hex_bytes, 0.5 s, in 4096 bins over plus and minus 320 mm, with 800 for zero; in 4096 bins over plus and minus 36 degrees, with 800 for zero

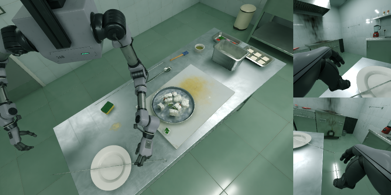R -831 886 297, 37 93 3, 8 0 -100, 59, tips 15 10 124, 24 84 126, 5 84 125, -14 84 122, -36 84 110. L -153 899 184, -49 80 -35, -12 34 93, 51, tips 15 -13 124, 23 -79 125, 5 -79 125, -11 -40 66, -27 -37 59. Base. Camera 1061, -9 83 55, 99 11 0

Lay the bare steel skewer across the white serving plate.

80080080080080080061E8008008008008008008008008008008008008008008008217EA7CC8008008005898008068008027F18008007EF800800800800800800800800800800
